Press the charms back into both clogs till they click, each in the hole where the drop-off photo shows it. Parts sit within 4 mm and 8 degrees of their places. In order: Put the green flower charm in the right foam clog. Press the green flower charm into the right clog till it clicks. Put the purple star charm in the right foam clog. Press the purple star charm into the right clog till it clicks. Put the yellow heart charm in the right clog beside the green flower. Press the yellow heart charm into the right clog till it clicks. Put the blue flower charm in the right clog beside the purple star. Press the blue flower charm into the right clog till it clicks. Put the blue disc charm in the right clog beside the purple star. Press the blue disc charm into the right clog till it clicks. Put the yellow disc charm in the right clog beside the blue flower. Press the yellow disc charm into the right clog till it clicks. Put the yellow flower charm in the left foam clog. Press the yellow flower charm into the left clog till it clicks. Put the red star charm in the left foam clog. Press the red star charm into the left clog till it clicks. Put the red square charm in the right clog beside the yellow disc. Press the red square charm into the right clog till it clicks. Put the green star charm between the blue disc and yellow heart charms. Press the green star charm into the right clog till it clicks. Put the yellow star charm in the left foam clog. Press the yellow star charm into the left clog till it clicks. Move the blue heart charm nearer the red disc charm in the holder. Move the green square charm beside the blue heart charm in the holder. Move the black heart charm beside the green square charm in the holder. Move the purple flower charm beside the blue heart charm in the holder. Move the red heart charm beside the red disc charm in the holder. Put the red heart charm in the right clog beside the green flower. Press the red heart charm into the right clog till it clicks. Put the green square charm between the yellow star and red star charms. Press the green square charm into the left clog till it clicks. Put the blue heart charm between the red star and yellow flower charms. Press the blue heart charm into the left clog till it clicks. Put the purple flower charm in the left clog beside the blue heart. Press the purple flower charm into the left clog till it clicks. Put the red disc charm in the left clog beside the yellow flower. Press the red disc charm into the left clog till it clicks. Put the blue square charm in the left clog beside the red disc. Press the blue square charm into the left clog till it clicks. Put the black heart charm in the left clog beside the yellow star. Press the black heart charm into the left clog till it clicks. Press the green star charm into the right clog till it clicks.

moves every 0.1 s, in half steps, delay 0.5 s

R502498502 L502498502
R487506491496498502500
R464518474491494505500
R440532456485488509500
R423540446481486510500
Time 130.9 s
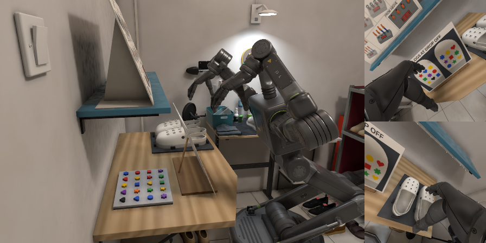C517 R524569569500600500400500497096t515488623i521606624m504606625r487607622l472604602e553536648 L542560475500600500600500503096t515512623i521394624m504394625r487393622l472396602e596564425

R415546442479484510500
R411548441477482510500
R411546441477480510500e459556486
R413544441475480508500e461558484
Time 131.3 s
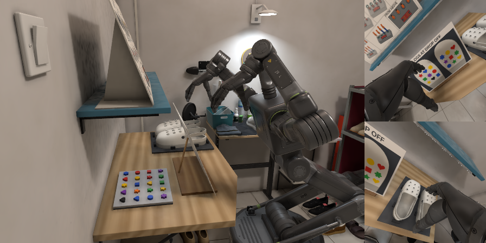C517 R517573564497600495400497493096t515488623i521606624m504606625r487607622l472604602e549539647 L542560475500600500600500503096t515512623i521394624m504394625r487393622l472396602e596564425

R409544441475480506500e460562480
R407546443474478503500
R407546445474478501500
R407544447472476501500
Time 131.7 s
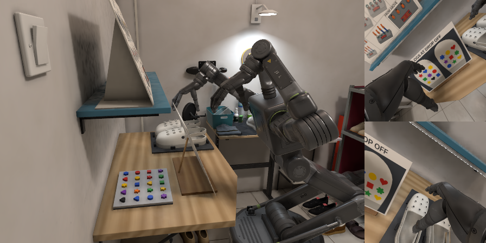C517 R499582551493598480402490482096t515488623i521606624m504606625r487607622l472604602e540550644 L542560475500600500600500503096t515512623i521394624m504394625r487393622l472396602e596564425

R414540454474478500500
R421538460476480500500
R437528470480484500500
R452522477484488498500
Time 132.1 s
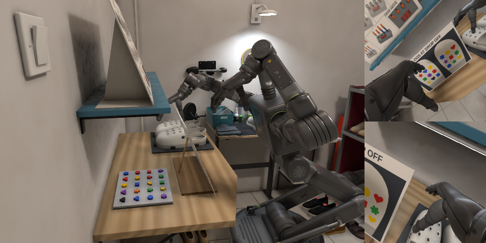C517 R483590540495594465406485471096t515488623i521606624m504606625r487607622l472604602e534559640 L542560475500600500600500503096t515512623i521394624m504394625r487393622l472396602e596564426

R471512487490492499500
hold
hold
hold
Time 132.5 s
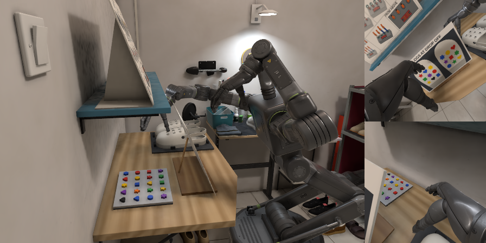C517 R465599530503586449411479459096t515488623i521606624m504606625r487607622l472604602e527577630 L542560475500600500600500503096t515512623i521394624m504394625r487393622l472396602e596564426

hold
hold
hold
R504496502
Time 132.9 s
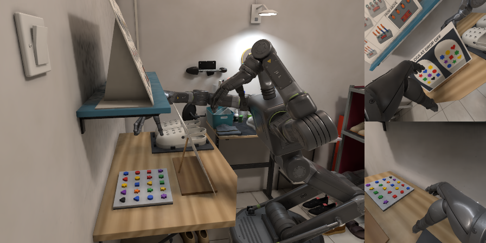C517 R461601528506584446413478457096t515488623i521606624m504606625r487607622l472604602e526581627 L542560475500600500600500503096t515512623i521394624m504394625r487393622l472396602e596564426

R504494502
hold
hold
hold
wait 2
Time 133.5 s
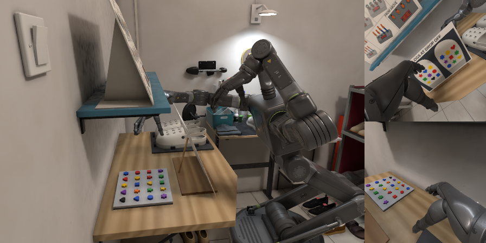C517 R462601528506584446412478457096t515488623i521606624m504606625r487607622l472604602e526581627 L542560475500600500600500503096t515512623i521394624m504394625r487393622l472396602e596564426

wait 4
E508497
E531487
E564473
E597460
E617452
E619451
E603457
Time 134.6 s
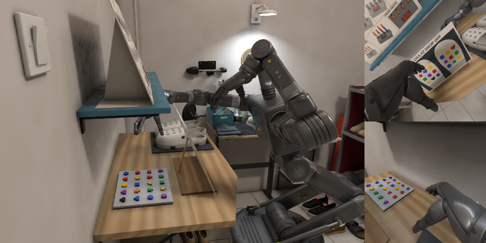C517 R462601528506584446412478457096t515488623i521606624m504606625r487607622l472604602e526580627 L542560475500600500600500503096t515512623i521394624m504394625r487393622l472396602e596564426

E572470
hold
hold
hold
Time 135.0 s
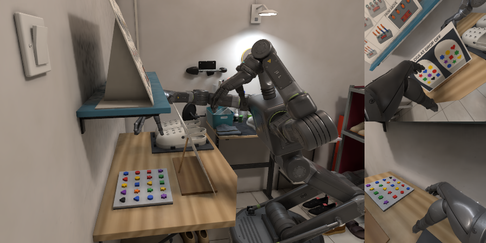C517 R462601528506584446412478457096t515488623i521606624m504606625r487607622l472604602e526580627 L542560475500600500600500503096t515512623i521394624m504394625r487393622l472396602e596564426

hold
hold
hold
hold
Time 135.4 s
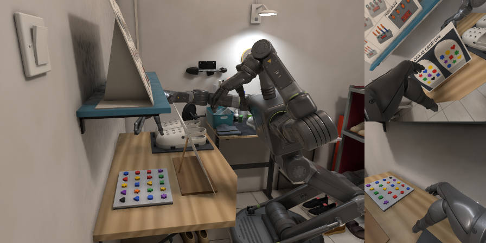C517 R462601528506584446412478457096t515488623i521606624m504606625r487607622l472604602e526580627 L542560475500600500600500503096t515512623i521394624m504394625r487393622l472396602e596564426

E493500
E474501
E446502
E415503
E387504
E364504
E348505
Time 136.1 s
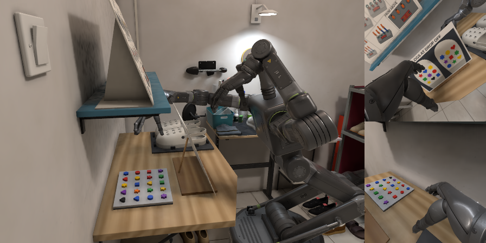C517 R462601528506584446412478457096t515488623i521606624m504606625r487607622l472604602e526580627 L542560475500600500600500503096t515512623i521394624m504394625r487393622l472396602e596564426

E339505
E338505
E347505
E364504
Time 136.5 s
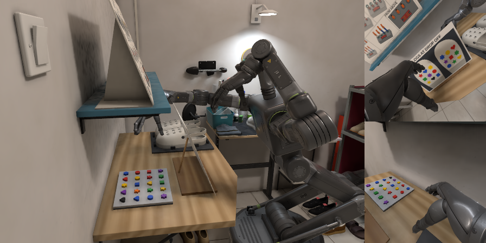C517 R462601528506584446412478457096t515488623i521606624m504606625r487607622l472604602e526580627 L542560475500600500600500503096t515512623i521394624m504394625r487393622l472396602e596564426

E388503
E417502
E449502
hold
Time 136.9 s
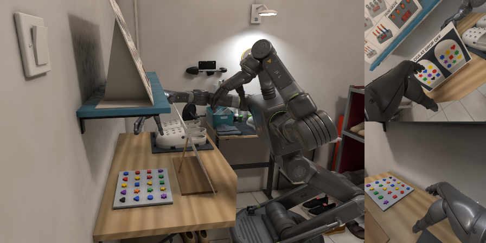C517 R462601528506584446412478457096t515488623i521606624m504606625r487607622l472604602e526580627 L542560475500600500600500503096t515512623i521394624m504394625r487393622l472396602e596564426

hold
hold
hold
hold
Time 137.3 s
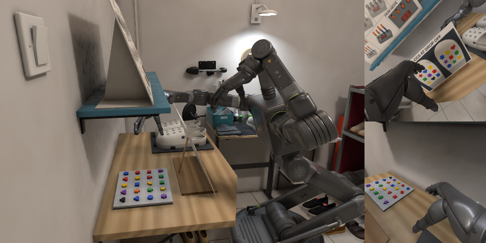C517 R462601528506584446412478457096t515488623i521606624m504606625r487607622l472604602e526580627 L542560475500600500600500503096t515512623i521394624m504394625r487393622l472396602e596564426

hold
hold
Ri499500500m500495500r500499500
Ri497500500m500471496r500482501l500495503
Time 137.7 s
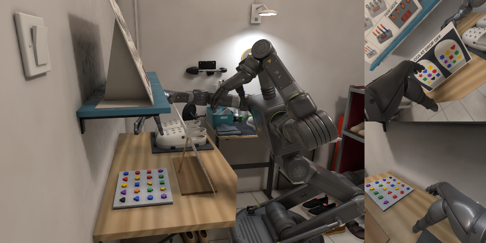C517 R462601528506584446412478457096t515488623i521606624m504606625r487607622l472604602e526580627 L542560475500600500600500503096t515512623i521394624m504394625r487393622l472396602e596564426

Ri495500500m501447477r501452490l503467506
Ri495500500m502448460r502438461l507440489
Rm502469456r502456449l507443460
Rm501489471l502471455
Rr501498481
Rl500501489
Rr500500495l501500495
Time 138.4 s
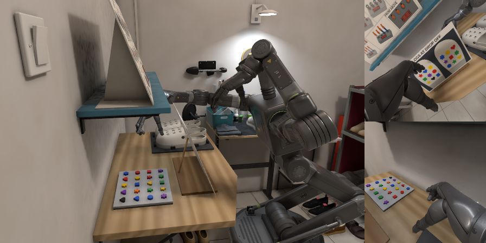C517 R462601528506584446412478457077t515488623i516605624m505554603r488557609l476569608e526580627 L542560475500600500600500503096t515512623i521394624m504394625r487393622l472396602e596564426

hold
R506496503t500503501i500491502 L504498502499502501500
R518490505500500497500t500509502i500486502 L506504497500510506500
R535484509503500494500t500511501i500484497 L507508490502518511500
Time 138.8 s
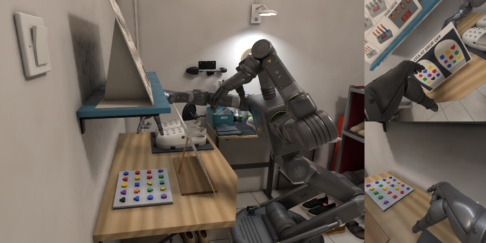C517 R462601528506584446412478457072t515488623i515605624m506543575r490540569l478539563e526580627 L542560475500600500600500503096t515512623i521394624m504394625r487393622l472396602e596564426

R555476515506502489500t500511500i500488492 L512514484505526514500
R570472523508504482500t500509498i500489486 L515516481504530516500
R584468532507506478500t500509493i501489486 L515520481502530517500
R592468541505508473500t500512485i501490491e521458546 L512520481503532519500
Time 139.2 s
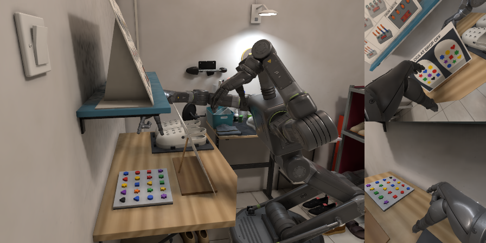C517 R462601528506584446412478457068t515489623i515600625m506543574r490540566l479539559e526580628 L543560475500600500600500502096t515512623i521394624m504394625r487393622l472396602e596564426

R592466546503512470500t500511484i501490496 L512518481505532517500
R590466550499516466500t501511489i501494499 L511516482504530516500
R587466553494518462500t501511495 L511516485504526513500
R584462556490518460500t500503499i501495498m500500499 L509514489502522511500e538536500
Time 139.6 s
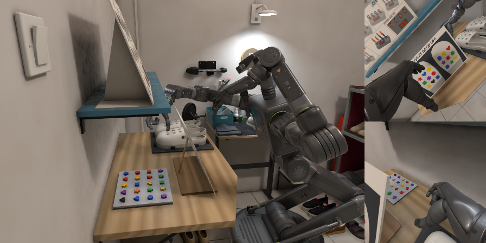C517 R476596532514585449410490459041t516505623i515579612m506543574r490540566l479539559e528574635 L544564471489599504598512481096t515512623i521394624m504394625r487393622l472396602e605576422

R580456554483520458500t501513496i503484493m500500497r500500498l500500498 L507510490502516509500e531526501
R577450551478522455500t500501500i500500501m501500500r500500501l501500500 L507506493501512507500e524516500
R567446549474522454500t501501500i499505502m500500501r500500501l500500501
R559438546469520452500
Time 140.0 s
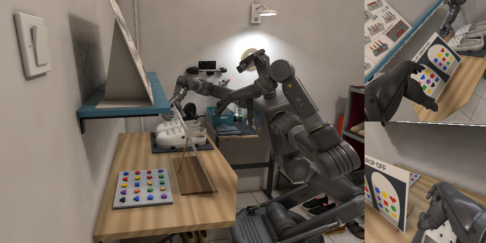C517 R492590540525581448406507467024t516518607i517570608m506543574r490540566l479539559e533569643 L546567467480598509591522464096t515512623i521394624m504394625r487393622l472396602e612585421

R551430543467518452500
R545428540465516453500
R542424537462516456500
R543424534461514455500
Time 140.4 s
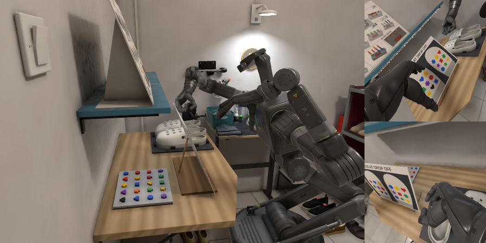C517 R508581549537565434407531478012t517526606i518563606m506543573r490540566l479539559e539567656 L547570466475596513585528455096t515512623i521394624m504394625r487393622l472396602e618590421

R541422533461514455500
R541422530464512455500e535506535 L501498501
R540422528464510455500
R537422526462508453500
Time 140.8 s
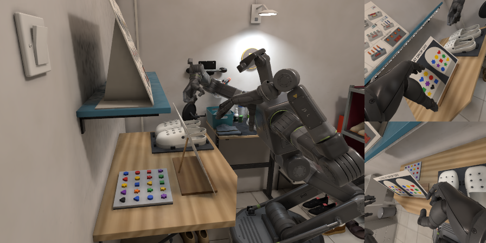C517 R518567557544535417419555480017t517524606i517569608m506543574r490540566l478539560e546569667 L547570466475596513585528455096t515512623i521394624m504394625r487393622l472396602e618591421

R536422524461506452500
R533424524461506452500
R530426521462504450500
R526428519462502450500
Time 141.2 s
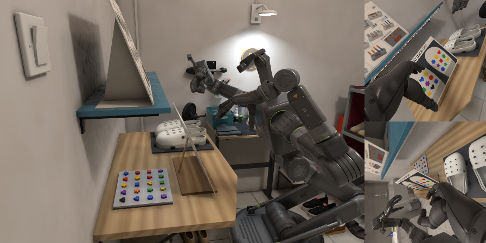C517 R526550562540498408436571471017t517524606i517569608m506543574r490540566l478539560e553572675 L547570465475596513585528455096t515512623i521394624m504394625r487393622l472396602e618591421

R520432519462502448500
R515436519464500449500e518502513
R512442519465500448500e518496511
R508444517465498445500e515496511 Le504498499
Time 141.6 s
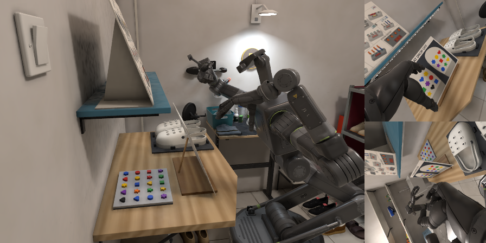C517 R533531568527458413463579451017t517524606i517569608m506543574r490540566l478539560e560574680 L547570466475596513585528455096t515512623i521394624m504394625r487393622l472396602e618591421

R505450517465498445500
R501452518465496445500
R496460520468496445500
R491464522468496445500
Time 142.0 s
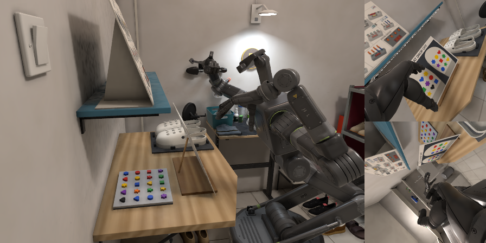C517 R535517572506432427491573432017t517524606i517569608m506543574r490540566l478539560e564574683 L547570466476596513585528455096t515512623i521394624m504394625r487393622l472396602e618591421

R489470524468496445500
R488474522470494444500
R486478524470494444500
R483484523470494444500
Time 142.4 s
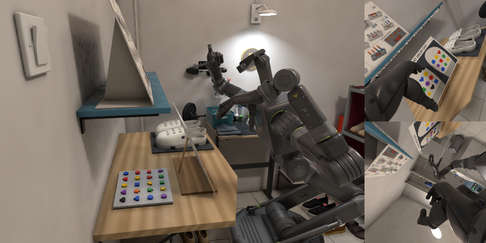C517 R534509575481421442515556418017t517524606i517569608m506543574r490540566l478539560e566573684 L547570466475596513585528455096t515512623i521394624m504394625r487393622l472396602e618591421

R481490523471494442500
R479494522473496444500
R482498522473496444500
R481504520471496442500
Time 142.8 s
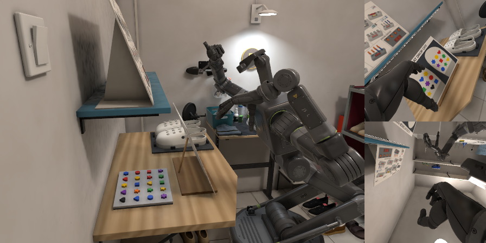C517 R530503580451424458535527410017t517524606i517569608m506543574r490540566l478539560e569571685 L547570466476596513585528455096t515512623i521394624m504394625r487393622l472396602e618591421

R481510520474496442500
R482514519474496442500
R484518518474498442500
R488524514477498442500e510492502
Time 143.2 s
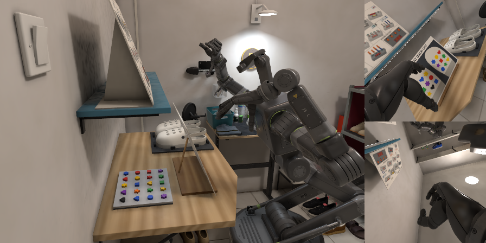C517 R524502585422445471542489410017t517524606i517569608m506543574r490540566l478539560e575566687 L547570466475596513585528455096t515512623i521394624m504394625r487393622l472396602e618591421

R491530511480498443500e501496499
R494538505481498441500e494498497
R500544500483498440500e494496497
R506550497485498440500
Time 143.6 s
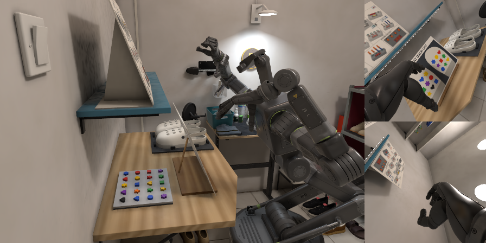C517 R519507589406475476533456416017t517524606i517569608m506543574r490540566l478539560e579563687 L547570466475596513585528455096t515512623i521394624m504394625r487393622l472396602e618591421

R513554496490498442500e493496495
R520556492491498440500
R526562490494498440500
R533562489497498443500
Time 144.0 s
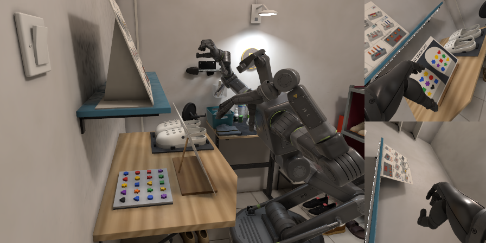C517 R517516590404511476512436424017t517524606i517569608m506543574r490540566l478539560e579562687 L547570466475596513585528455096t515512623i521394624m504394625r487393622l472396602e618591421

R540562490499498443500
R547560492502496443500
R553560492506496445500e486496494
R560558494508496447500
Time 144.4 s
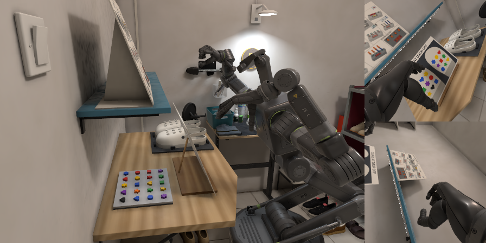C517 R521529589416547472485432429017t517524606i517569608m506543574r490540566l478539560e578561686 L547570466475596513585528455096t515512623i521394624m504394625r487393622l472396602e618591421

R565558494511494447500
R569554499513494450500
R568546503515494454500
R562536505513494461500
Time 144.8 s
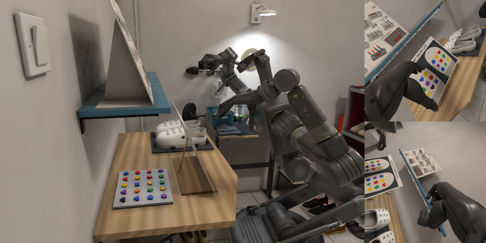C517 R531543586441576472462443427017t517524606i517569608m506543574r490540566l478539560e577560685 L547570466475596513585528455096t515512623i521394624m504394625r487393622l472396602e618591421

R549526503511494471500
R537516504508496479500
R520506504
hold
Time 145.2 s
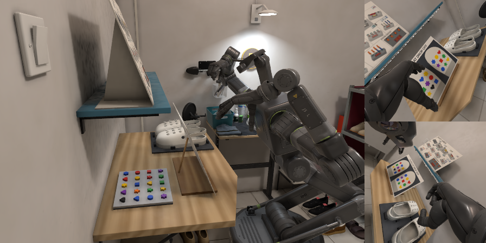C517 R545555586471593477448465422017t517524606i517569608m506543574r490540566l478539560e575558684 L547570465475596513585528455096t515512623i521394624m504394625r487393622l472396602e618591421

hold
hold
hold
R501500501
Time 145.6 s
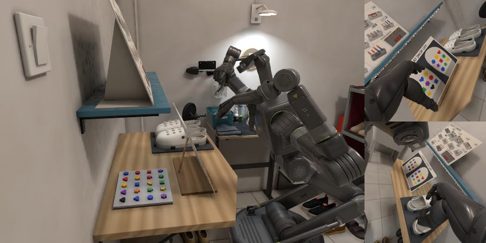C517 R553559587487597482446478419017t517524606i517569608m506543574r490540566l478539560e575557683 L547570465475596513585528455096t515512623i521394624m504394625r487393622l472396602e618591421

R499500501 L503496503
hold
R501500501
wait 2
R501498501
R504490502e483500494 L504488502e515486502
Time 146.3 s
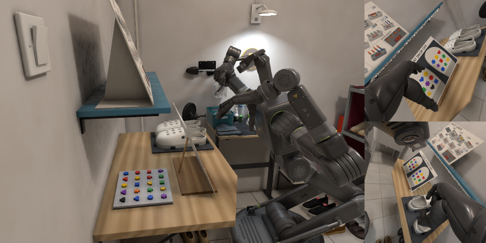C517 R553559587487598482446478419017t517524606i517569608m506543574r490540566l478539560e574557683 L547570466475596513585528455096t515512623i521394624m504394625r487393622l472396602e618591421

R507474502501500501500e453502481 L510464502500500506500e538460503
R507460502e437500471 L511450500e556432505
R504458502e439500467 L503462500500500500500e561420507
R499470501e447506467 L496480501e556422511
R493490501500500497500e454518472 L493496501499500496500e545440510
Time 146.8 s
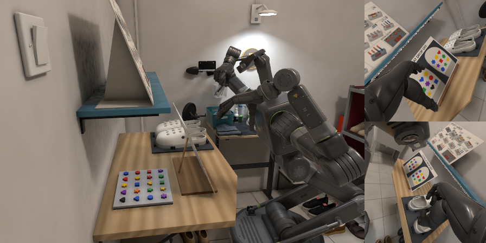C517 R553559587487598482446478419017t517524606i517569608m506543574r490540566l478539560e574557683 L547569466475596513585528455096t515512623i521394624m504394625r487393622l472396602e618591421

R493502501e468518481 Le522470506
hold
hold
hold
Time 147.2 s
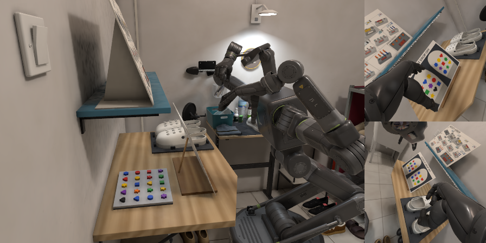C517 R554552587486597482446478419017t517524606i517569608m506543574r490540566l478539560e564557678 L548562466473595513584530455096t515512623i521394624m504394625r487393622l472396602e627579422

L503498503
B502502501
B507509504
B515518508
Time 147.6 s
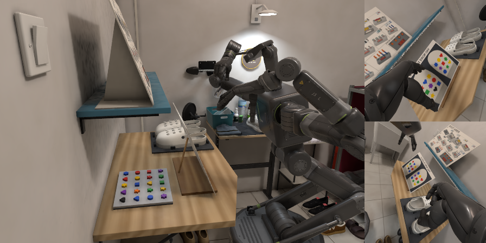C517 R553552587488598482446478419017t517524606i517569608m506543574r490540566l478539560e558560674 L547562466475596513585528454096t515512623i521394624m504394625r487393622l472396602e633572423

B523528513
B530536516
B535543519
B538547521
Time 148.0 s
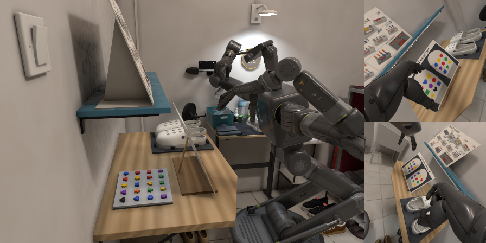C517 R553551587488598482446478419017t517524606i517569608m506543574r490540566l478539560e558559674 L547561466475596513585528455096t515512623i521394624m504394625r487393622l472396602e633572423

B540550523
B540550523
B540550522
B537546521
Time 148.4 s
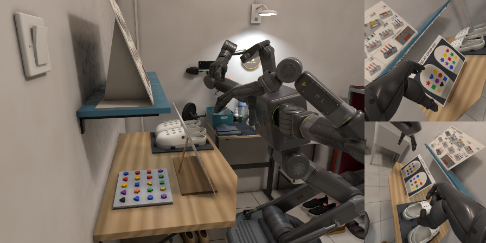C517 R544551573488598482449478417017t517524606i517569608m506543574r490540566l478539560e545559660 L542561452475596512586528458096t515512623i521394624m504394625r487393622l472396602e629572412

B533541519
L505494507500500500500 B528535516
B522526512
B515517508
